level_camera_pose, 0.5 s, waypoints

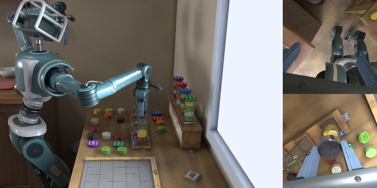R 18 584 1529, 0 100 1, -29 1 -96, 42. L -487 347 2110, 0 100 0, 52 0 -85, 110. Base. Camera 761, 1 31 95, 100 -2 0
R505646632500600501471501404042 L378587777500600500552500415110 B500500500

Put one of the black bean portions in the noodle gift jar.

R505651632500600501471501404041
